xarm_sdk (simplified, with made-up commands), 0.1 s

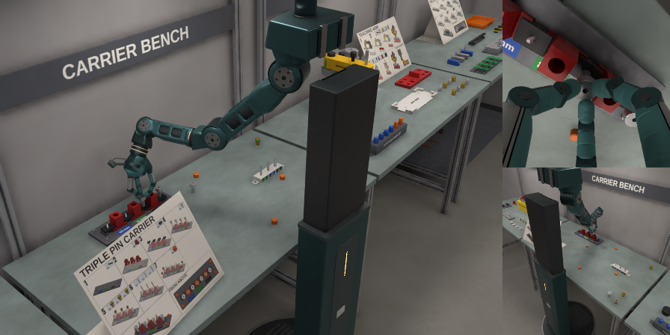R 527 266 87, 0 0 -100, 18 -98 0, 15, tips 0 -16 153, 13 8 152, -14 8 153. Base. Camera -882 1165 1174, 59 -62 -52, -73 -69 -1
arm.set_servo_cartesian([526.7, 266.5, 87.4, 179.9, 0.2, 10.2])
arm.set_gripper_position(85)
arm.move_thumb(0.0, -15.7, 152.8)
arm.move_index(13.5, 7.8, 152.4)
arm.move_middle(-13.7, 7.9, 152.7)
base.move(0.0, 0.0, 0.0)

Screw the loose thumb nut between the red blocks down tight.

arm.set_servo_cartesian([527.6, 266.6, 79.8, 180.1, 0.1, 5.6])
arm.set_gripper_position(80)
arm.move_thumb(0.0, -14.8, 152.8)
arm.move_index(13.2, 7.3, 152.9)
arm.move_middle(-13.5, 7.2, 152.8)
base.move(-0.1, 0.0, 0.0)
